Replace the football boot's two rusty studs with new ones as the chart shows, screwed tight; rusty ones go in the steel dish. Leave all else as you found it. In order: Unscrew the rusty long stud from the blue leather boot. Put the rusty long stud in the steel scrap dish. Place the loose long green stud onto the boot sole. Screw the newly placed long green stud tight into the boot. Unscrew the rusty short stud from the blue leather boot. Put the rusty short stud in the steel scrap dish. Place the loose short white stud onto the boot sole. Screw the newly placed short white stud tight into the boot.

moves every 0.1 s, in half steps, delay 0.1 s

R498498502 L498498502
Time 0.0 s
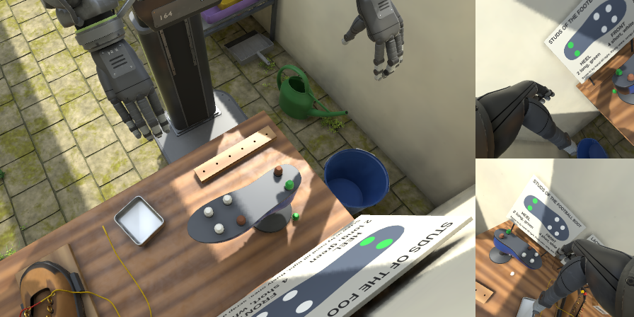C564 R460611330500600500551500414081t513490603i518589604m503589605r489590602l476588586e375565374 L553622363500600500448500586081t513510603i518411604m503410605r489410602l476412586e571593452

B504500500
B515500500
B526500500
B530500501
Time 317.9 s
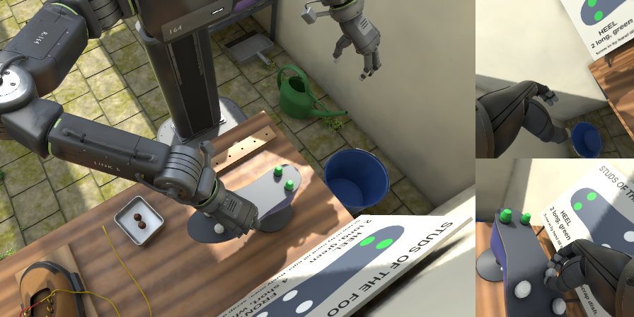C564 R495666299500600500592500460015t512525605i520552606m506553606r491534556l482533550e404605330 L555644376500600500424500565053t513493604i520428606m505428605r492466555l482467550e576584457

Rt502519493i498491496m499491495r500500498l500500498
Rt504530487i497487494m499488493r500500497l501500498
R498498502500504500500l501500498
R500498502500518500500t503524491i498489496m500489495r500500498l501501498
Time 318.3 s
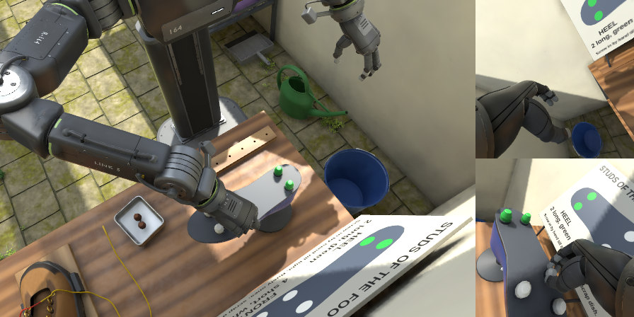C564 R495666299500600500592500460011t513527604i520549605m505551605r492534553l482533548e404605330 L556644376500600500424500565053t513493604i520428606m505428605r492466555l482467550e576584457

R500498500500532500500t502520493i499490497m500490496r500500498e514478503
R500498500500542500500r500500498l500500498
R500498500500546500500t503520492r500500498l500500498
R500498500500546500500t504521492i498492496m499490495r500500498
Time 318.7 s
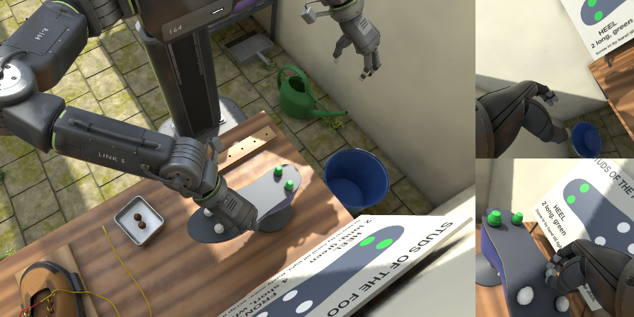C564 R495666299500600500583500444011t511527604i521548605m506552605r492534551l482533546e405602330 L555644377500600500424500565053t513493604i520428606m505428605r492466555l482467550e576584457

R500498500500546500500
R500498500498548500500t507523491i497492497m499489495r500501498l500501498
R500498498498548500500t509525490i497491497m499487494
R500498498498548500500t510527488i497490496m499485493r500501498e532486501
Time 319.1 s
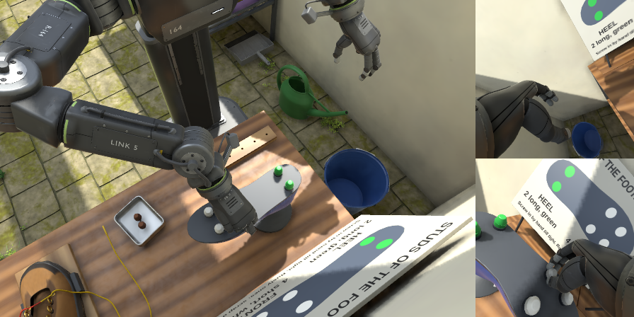C564 R495666299500600500564500423010t508527604i520547605m506553605r492534549l482534544e408600330 L556644377500600500424500565053t513493604i520428606m505428605r492466555l482467550e576584457

R498498498500548500500t510529486i498490495m499484492r500501499l500501499
R498498496500548500500m498484492
R498498496500548500500i498491496r500501499
R498498496500548500500
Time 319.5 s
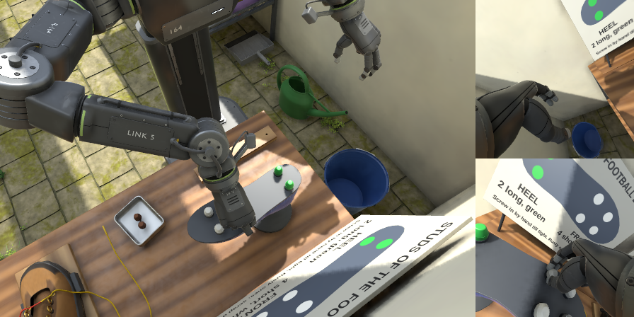C564 R496666299500600500544500410010t509527604i520546604m507553605r492535548l482535543e413598331 L556644377500600500424500565053t513493604i520428606m505428605r492466555l482467550e576584457

R498498496500548500500
R498498496500548500500t512529486
R496498496500548500500e545492504
R496498496500548500500
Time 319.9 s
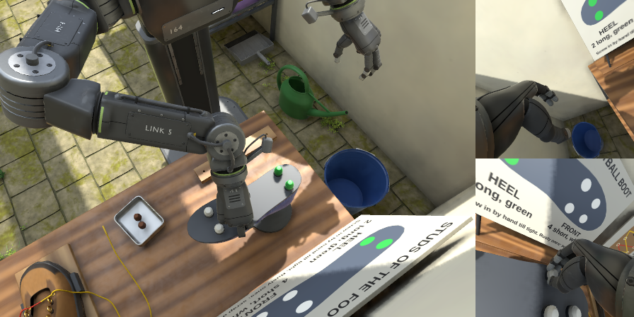C564 R496666299501600500514500401009t507527604i519545604m504552605r492536547l482535543e419598330 L556644377500600500424500565053t513493604i520428606m505428605r492466555l482467550e576584457

R496498496500548502500t514529486e549484510
R496498496500548502500e553480513
R494498497500548500500t516529486i499494497e556474517
R492498499500548500500t504525488i499494498m501481491e554476519
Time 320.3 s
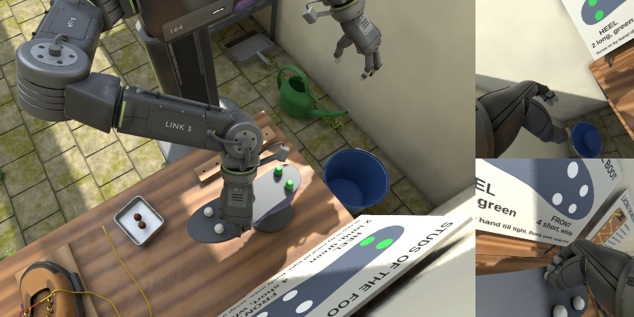C564 R497666299500600500490500400004t516531603i518543603m503552605r492536547l482535543e427595332 L556644377500600500424500565053t513493604i520428606m505428605r492466555l482467550e576584457

R492496505502548500500t496516492i498488495m501487494e556478521
R495496509500548500500t496512494e558482523
R499496508500546502500i498485494e558486523
R499496508500546502500t495509496i499486495m500491496e554494521
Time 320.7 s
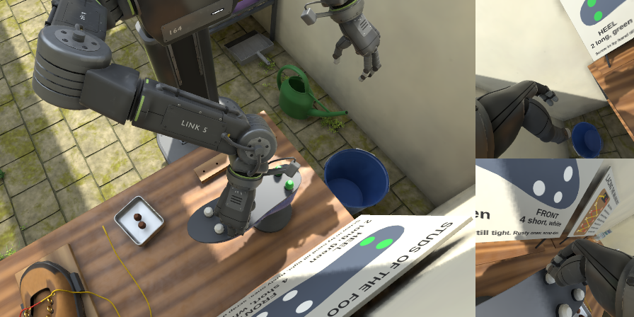C564 R495667297501600499459500409000t521543599i518548605m505546604r492536547l482535543e436591335 L555644376500600500424500565053t513493604i520428606m505428605r492466555l482467550e576584457

R499496508502542500500t495508496i499487495m499492496e546502516
R499498508502528500500t494500500i500494498m499497498r500499501l500500501
Rt492487503i501505499m499505500r500499505l501498504
R499498510t492480504i501510500m500510501r500499505l501498505
